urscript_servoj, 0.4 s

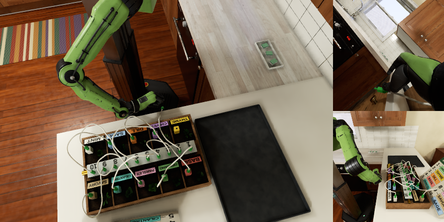R joints -56 48 92 47 10, 205 -315 930, 59 23 -77, 51 63 58, 16, tips 15 25 124, 15 69 126, 6 44 74, -10 40 66. Torso joints 875. Base. Camera 369 -821 1934, -11 42 -90, 98 20 -2
servoj([-0.9821, 0.8370, 1.6107, 0.8154, 0.1733])
rq_move(213)
set_thumb([0.015, 0.025, 0.124])
set_index([0.015, 0.069, 0.126])
set_middle([0.006, 0.044, 0.074])
set_ring([-0.010, 0.040, 0.066])
set_torso([0.875])
set_base([0.000, 0.000, 0.0000])

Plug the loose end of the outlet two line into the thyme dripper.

servoj([-0.9840, 0.8424, 1.5433, 0.8656, 0.1760])
set_middle([0.006, 0.044, 0.075])
